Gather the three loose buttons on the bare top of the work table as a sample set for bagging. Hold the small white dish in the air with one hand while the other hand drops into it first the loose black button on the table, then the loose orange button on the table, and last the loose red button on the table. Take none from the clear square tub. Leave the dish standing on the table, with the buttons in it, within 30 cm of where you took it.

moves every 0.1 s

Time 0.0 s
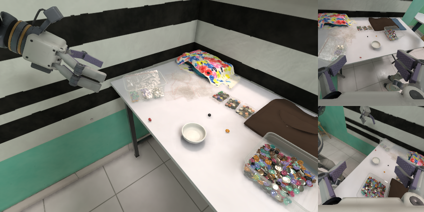C542 R579538283422545544540483590120e624537195 L466553335580557515529485405120e463484289

R500500500500500500460
R498504506499504500460 L506504499
R495511515496509499460 L514511499501499501500
R492519524494514499500 L524519498501499502500
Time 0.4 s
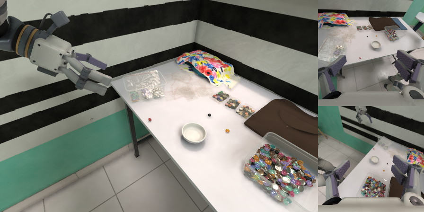C542 R578541287426547548547485587095e624537196 L469556334580558517530486406120e465484289

R490522529493517498460 L531524498502498502500
R489524531493519498460 L537528497502498502500
R489524532493520498460 L540530497502498503500
R488526534493519497462 L542532496502498503500e525508493
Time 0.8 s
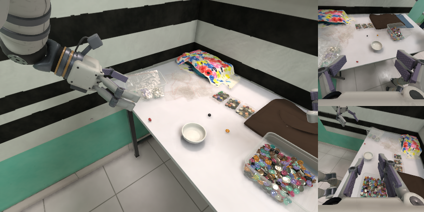C542 R574550300441554560567492574031e625538202 L484567333577560520532489406120e476488287

R487529537493519496500e499501533 L544534496503498503500e514502493
R485532540492518495500e496502542 L544534496503498503500e503498496
R485534542492517495500 L543532496503498503500e498499500
R484536544491514494500 L543532496502498503500e502503502
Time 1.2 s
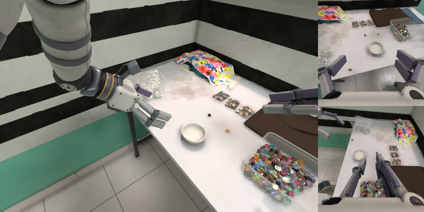C542 R568564316459565564582495557026e623540218 L502581332574562525535495407120e479489286

R484538544491511492500 L543532496502498503500e505509505
R484538544491508490500 L541530497502498502500e507511506
R485537542492504490500 L535525497502498502500e507512506
R484538542492500489500 L529522497502498502500e508512505
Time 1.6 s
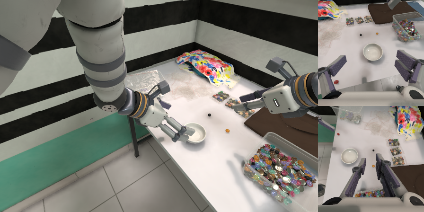C542 R561579333472577558585492551026e614543241 L518592330572564528538498408120e482493288

R484539542492496488500 L524517498e505509505
R485539540491492488500 L515512499501499501500e502508505
R485537538491489488500 L507504501
R487534534492488488500 L502500500
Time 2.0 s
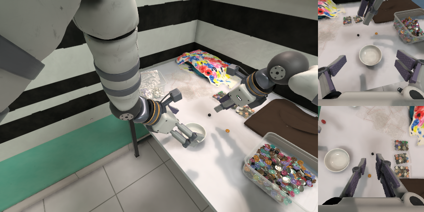C542 R555594350479588544576487563026e597544260 L523597330570564530539500408120e484496289

R488530530494488489500
R491524524495490491500
R494517518496492493500
R496510510498495495500
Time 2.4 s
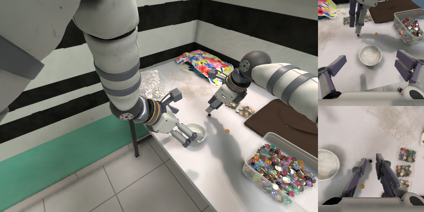C542 R552603358483593534565485574026e575546272 L523597330570564530539500408120e484496289

hold
R500502501
hold
R500500501
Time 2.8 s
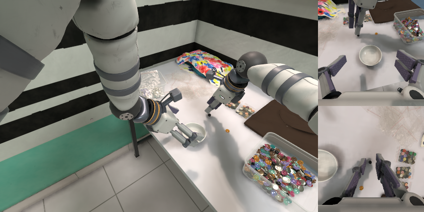C542 R552604359485593534565483574026e572546273 L523597330570564530539500408120e484496289

hold
hold
R500508500 L505509503
R500515501 L511519506
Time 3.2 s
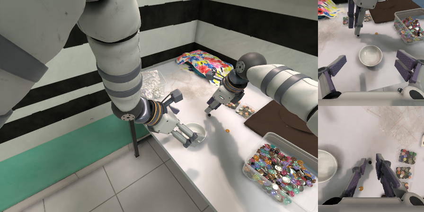C542 R552606359485593534565483574026e572546273 L525599331570564530539500408120e484497290

R501519501 L514526507
R500515501 L514525507
R500513500 L513522506
R500509501 L510517505
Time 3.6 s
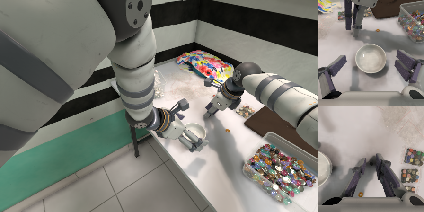C542 R552612359485593534565483574026e569549273 L530608333570564530539500408120e488507293

R501505501 L506509503
hold
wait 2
R500502500500500500484 L500500500500500500460
R500503500
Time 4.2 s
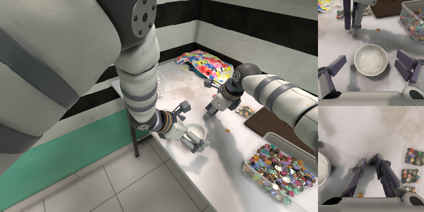C542 R552612360484593534565483574026e568550274 L531610334570564530539500408120e489509294

hold
hold
hold
hold
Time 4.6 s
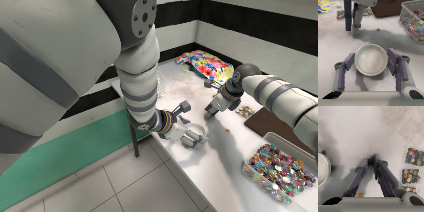C542 R552612360484593534565484575011e568550274 L531610334570564530539500408082e489509294

L500501500500500500496
hold
R499502501500500500497
R499502501500500500508
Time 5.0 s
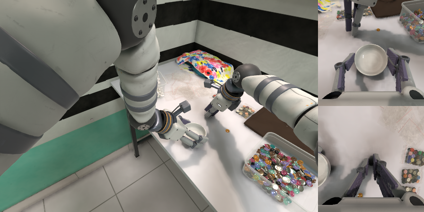C542 R552612360485593534565483574010e568550274 L531610334570564530539500408082e489509294

hold
R499502500500500501490
hold
hold
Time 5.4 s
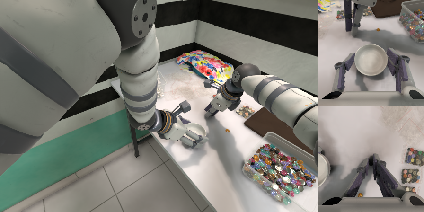C542 R552612360485593534565483574010e568550274 L531610334570564530539500408082e489509294

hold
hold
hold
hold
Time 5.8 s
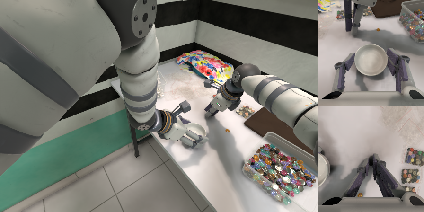C542 R552612360485593534565483574009e568550274 L531610334570564530539500408082e489509294

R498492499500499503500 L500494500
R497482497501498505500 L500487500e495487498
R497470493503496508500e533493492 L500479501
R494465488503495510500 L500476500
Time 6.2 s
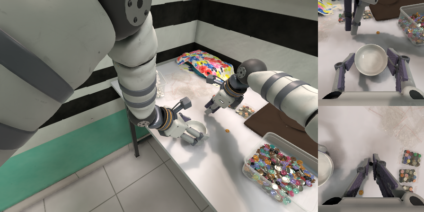C542 R551606359479591536564485576009e574548272 L531606334570564531540500408082e488505293

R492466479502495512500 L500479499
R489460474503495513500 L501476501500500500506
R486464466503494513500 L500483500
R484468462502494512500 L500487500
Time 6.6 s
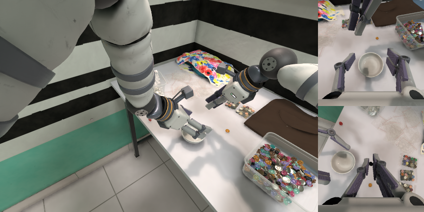C542 R547591349462584538560491579009e592546264 L531597334570565530539500408083e486498289

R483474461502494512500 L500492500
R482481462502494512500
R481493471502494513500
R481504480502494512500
